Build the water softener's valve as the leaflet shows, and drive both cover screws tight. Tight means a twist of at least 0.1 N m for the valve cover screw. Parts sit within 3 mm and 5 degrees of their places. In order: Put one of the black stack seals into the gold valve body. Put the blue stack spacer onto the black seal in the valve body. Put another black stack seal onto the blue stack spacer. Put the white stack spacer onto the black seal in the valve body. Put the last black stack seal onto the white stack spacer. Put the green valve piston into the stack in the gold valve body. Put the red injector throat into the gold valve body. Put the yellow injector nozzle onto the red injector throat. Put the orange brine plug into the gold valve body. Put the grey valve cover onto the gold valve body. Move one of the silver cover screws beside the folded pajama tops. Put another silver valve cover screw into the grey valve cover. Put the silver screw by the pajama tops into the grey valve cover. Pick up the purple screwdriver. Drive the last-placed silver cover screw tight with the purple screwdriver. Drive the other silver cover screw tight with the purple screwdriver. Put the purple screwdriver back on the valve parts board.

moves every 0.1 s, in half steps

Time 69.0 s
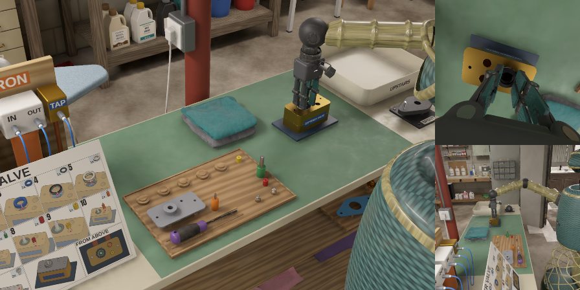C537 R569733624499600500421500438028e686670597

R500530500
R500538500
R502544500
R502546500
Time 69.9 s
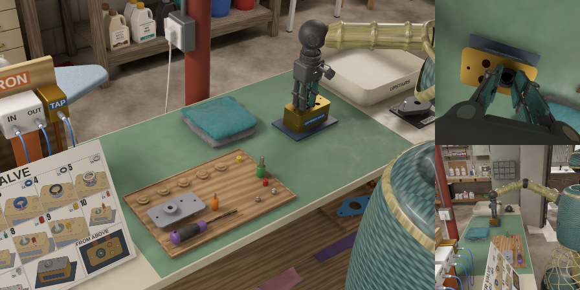C537 R569735624500600501421500438029e686670597

R498512498e500510502
R495488491498500500511
R486458477
R478432458
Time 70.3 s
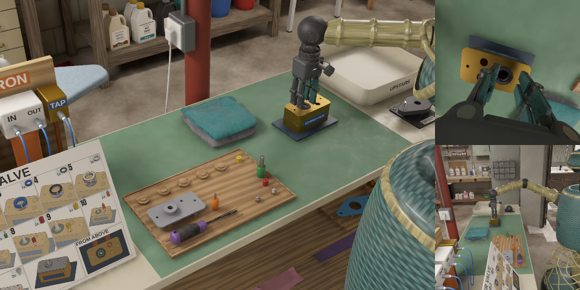C537 R567729621500600500421500438040e685670597

R466434436
R454450419
R445470406
R440484396e447480509
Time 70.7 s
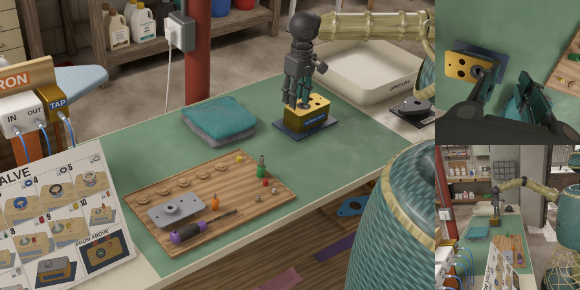C537 R558720603500600500421500438040e679663598

R438492390e441484510
R436498389
R436500389
R438502390
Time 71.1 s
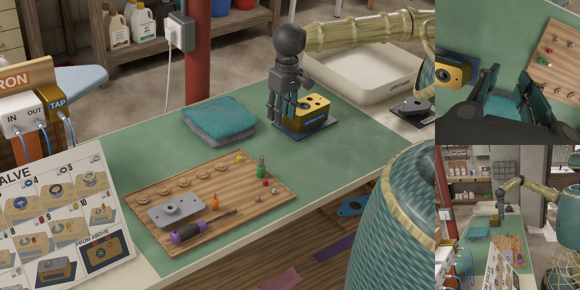C537 R545719579500600501421501438040e665658599

R442506396
R445514404
R455526421498500502500e435500504
R467534443e451512505
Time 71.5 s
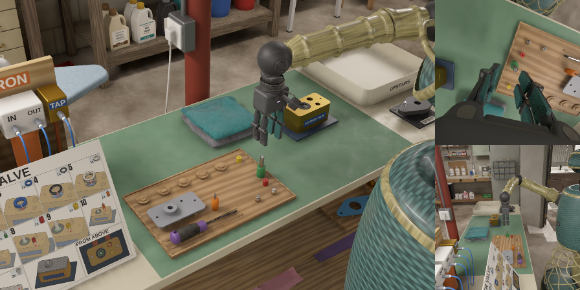C537 R535723560500600500421501438040e649654600

R481538466
R490532481
R497522492
R498514498
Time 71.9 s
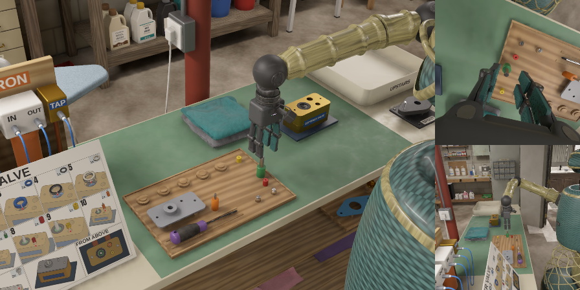C537 R533729557500600500421500438040e643656600

R500506500
hold
hold
R500508500500500500481
R500518500
